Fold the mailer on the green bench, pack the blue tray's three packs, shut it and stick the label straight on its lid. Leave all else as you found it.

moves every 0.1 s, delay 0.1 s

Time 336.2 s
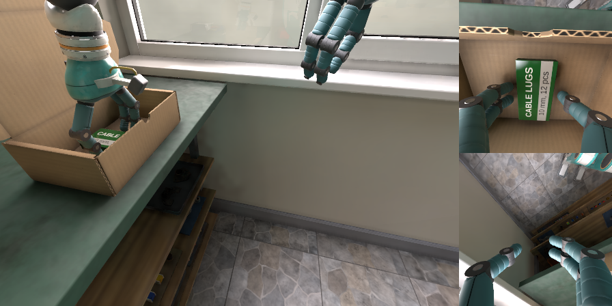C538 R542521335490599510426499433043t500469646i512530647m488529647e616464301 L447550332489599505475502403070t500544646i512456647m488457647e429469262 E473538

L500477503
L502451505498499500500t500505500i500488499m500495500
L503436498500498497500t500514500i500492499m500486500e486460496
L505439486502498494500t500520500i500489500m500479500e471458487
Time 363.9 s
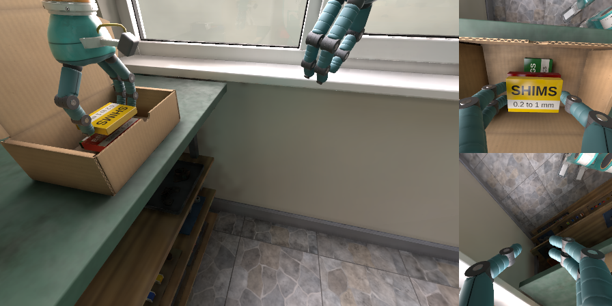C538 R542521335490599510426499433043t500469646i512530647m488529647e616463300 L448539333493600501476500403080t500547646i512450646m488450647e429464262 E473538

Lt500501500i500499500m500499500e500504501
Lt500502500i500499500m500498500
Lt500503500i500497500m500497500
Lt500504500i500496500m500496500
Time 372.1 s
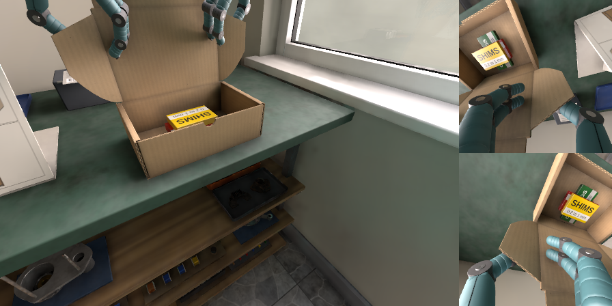C538 R500513367474595518442499418028t500478644i512523646m488523645e577473319 L451512338495595531402501480030t500524644i512477645m488475646e417446256 E473538

R498499493498518499500t500510497i500494499m500491498 L508500499498481500500t500481493i500512497m500517495
R498499492498517499500t500512496i500494499m500491498 L508499498498482500500t500485495i500508499m500512497
R499499492498516499500t500514494i500494498m500491497 L507498497498484499500t500488496i500507499m500509498
R500500492498513498500t500514494i500494498m500492497 L507498496498488499500t500488496i500505499m500509498
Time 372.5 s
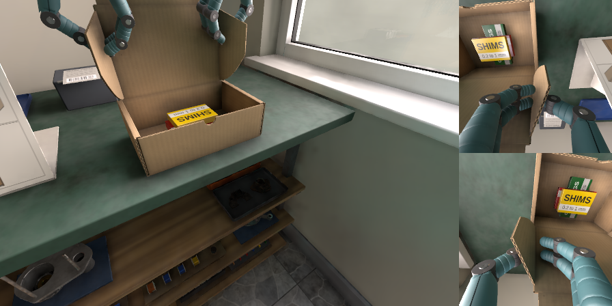C538 R500513364482596522422500437013t500484643i512514643m488514644e575473319 L454512337487596525411500454001t500509640i512493641m488490642e423446259 E473538

R501500493498509498500i500495498 L506499496498491499500i500506499m500509497e507496503
R501500494499505499500t500514495i500492498m500491498e501497501 L505499496499495499500t500488495m500509497e504495501
R502499495499503500500t500513495i500492498m500491498 L505500495499497499500t500486493i500508497m500511496
R501498495500503501500m500491498 L505499496500497500500t500485493i500509497
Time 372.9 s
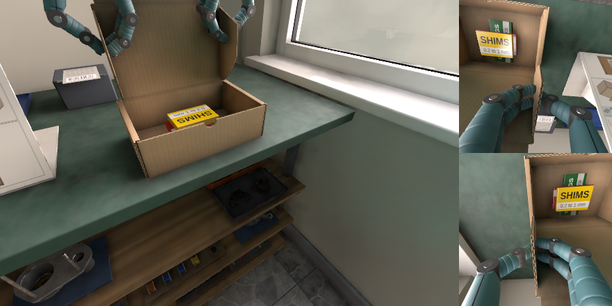C538 R501513361488597522414501449000t500492640i512508641m488508642e574473319 L456511335485597521419500442000t500508642i512494642m488492643e425444260 E473538

R499500495500504501500t500514494i500492498m500489497 L505500498500496500500t500484492i500509496m500512495
R497500496500506500500i500492497m500489496 L505500500500494500500
R496499496499507500500t500515493i500491497 L506500501500492500500t500483491i500510495m500512495
R496500497499505500500t500517491i500490496m500489495
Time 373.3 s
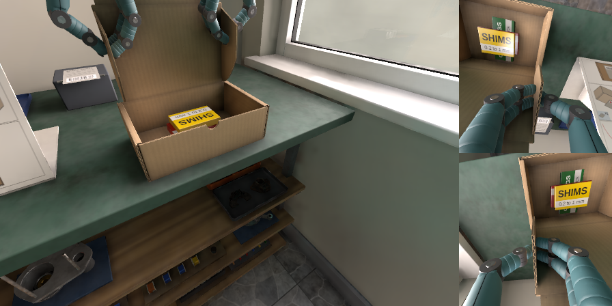C538 R501513360489597523411501455000t500492642i512507643m488507643e575472319 L457511334483597519423500436000t500508642i512495643m488493643e426444260 E473538

L504499501
hold
R498499498
R499500497501500502500 L503500500501500500500
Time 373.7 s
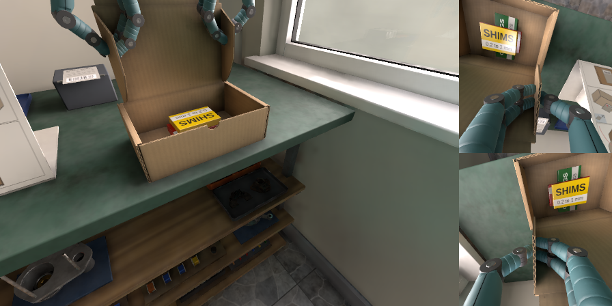C538 R501513360491597523409501459000t500491642i512507643m488506643e573473320 L458511334482597519426499433000t500509642i512495643m488494644e428444261 E473538

R503503491508500506500 L507503493508500505500
R507507484516499511500 L511507486516500510500
R510509479520499513500 L514509481521501512500
R510510479521499514500 L514512481521501512500
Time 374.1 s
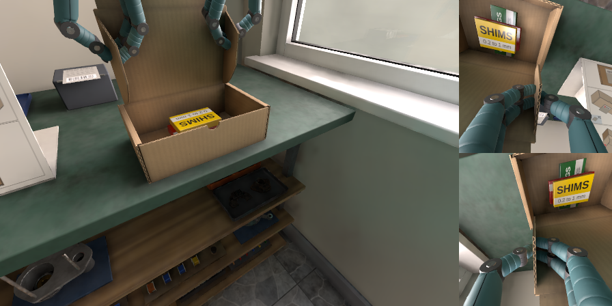C538 R503515356482590538409498460000t500492642i512507643m488506643e582475317 L460513331473590533426502433000t500509642i512495643m488493644e426442260 E473538

R508513481521499514500 L513514484521501512500
R507515482520499513500 L512516485521500512500e520501508
R507518483520499513500 L511519486521500513500
R506519484520499513500 L509520488520501513500
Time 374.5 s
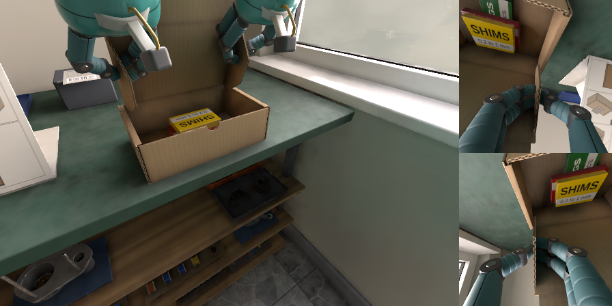C538 R507520350467570563409494459000t500492642i512507643m488505643e599482310 L464518325457569558425509434000t500509642i512495643m488494644e430439261 E473538

R505521486518499512500 L508522490518501511500i500510496m500509496
R504521487516499510500 L507522492516501509500
R503521489510499506500 L507522494510501505500
R501519491 L506520496
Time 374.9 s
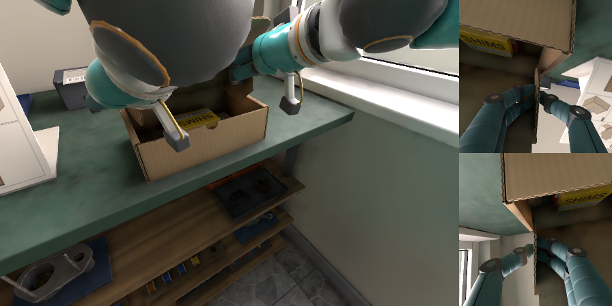C538 R510527345457545578411491456000t500491642i512507644m488505643e608495299 L466526320449545573423513438000t500509642i512494644m488494644e441448266 E473538

R500513494 L503513498
Rt500518490m500492496
L501504501
L501504501498499499500
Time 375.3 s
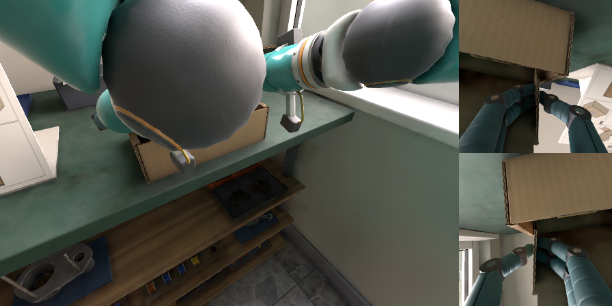C538 R510530344456543579411490456000t500491643i512507644m488505643e610499296 L467529319449543575422514439000t500509643i512494644m488495643e444453267 E473538

Lt500482490i500512494m500507497
Rt500514493i500492497m500494498 Lt500486493i500509496m500506498
Rt500505498i500497499m500498499 Lt500495498i500503499m500502499
Rt500499500i500501500m500501500 Lt500501500i500499500m500499500
Rt500498500i500502500m500502500 Lt500502500i500498500m500498500
